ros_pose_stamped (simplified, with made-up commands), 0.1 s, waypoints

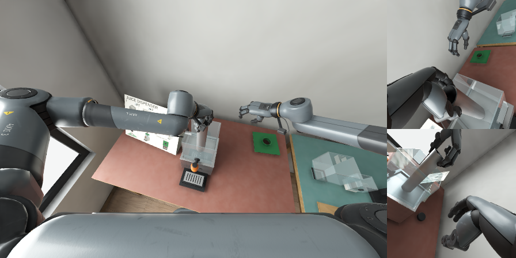R 557 -272 320, 31 7 -95, 47 86 21, 44, tips 16 16 124, 26 77 125, 6 77 125, -13 40 66. L 479 -41 362, 0 1 -100, -74 67 1, 42, tips 17 -16 124, 26 -75 125, 6 -75 124, -13 -40 60. Base. Head 0 55. Camera 123 0 842, 57 0 -82, 0 -100 0
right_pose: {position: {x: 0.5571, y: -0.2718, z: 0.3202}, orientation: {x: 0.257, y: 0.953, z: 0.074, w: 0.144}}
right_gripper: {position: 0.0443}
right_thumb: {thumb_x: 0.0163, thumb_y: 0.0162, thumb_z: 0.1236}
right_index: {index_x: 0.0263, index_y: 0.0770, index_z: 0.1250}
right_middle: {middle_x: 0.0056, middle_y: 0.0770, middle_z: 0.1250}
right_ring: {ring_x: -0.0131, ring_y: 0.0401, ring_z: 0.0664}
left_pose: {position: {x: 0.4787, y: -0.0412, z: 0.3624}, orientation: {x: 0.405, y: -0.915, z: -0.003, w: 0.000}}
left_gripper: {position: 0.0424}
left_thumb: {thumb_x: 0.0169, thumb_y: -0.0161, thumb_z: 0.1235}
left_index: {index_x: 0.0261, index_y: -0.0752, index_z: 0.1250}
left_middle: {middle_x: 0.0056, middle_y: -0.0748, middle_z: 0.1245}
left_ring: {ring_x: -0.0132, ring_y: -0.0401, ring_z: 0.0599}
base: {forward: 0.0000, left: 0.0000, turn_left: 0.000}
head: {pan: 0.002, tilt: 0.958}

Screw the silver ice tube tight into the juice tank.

right_pose: {position: {x: 0.5566, y: -0.2716, z: 0.3198}, orientation: {x: 0.263, y: 0.951, z: 0.075, w: 0.147}}
right_gripper: {position: 0.0444}
right_thumb: {thumb_x: 0.0163, thumb_y: 0.0163, thumb_z: 0.1236}
right_index: {index_x: 0.0260, index_y: 0.0770, index_z: 0.1250}
right_middle: {middle_x: 0.0056, middle_y: 0.0771, middle_z: 0.1250}
right_ring: {ring_x: -0.0133, ring_y: 0.0405, ring_z: 0.0661}
left_pose: {position: {x: 0.4783, y: -0.0406, z: 0.3616}, orientation: {x: 0.154, y: -0.988, z: -0.003, w: 0.004}}
left_gripper: {position: 0.0284}
left_thumb: {thumb_x: 0.0179, thumb_y: -0.0301, thumb_z: 0.1217}
left_index: {index_x: 0.0251, index_y: -0.0663, index_z: 0.1238}
left_middle: {middle_x: 0.0056, middle_y: -0.0670, middle_z: 0.1225}
left_ring: {ring_x: -0.0132, ring_y: -0.0411, ring_z: 0.0576}
base: {forward: -0.0001, left: 0.0000, turn_left: 0.000}
head: {pan: 0.011, tilt: 0.956}
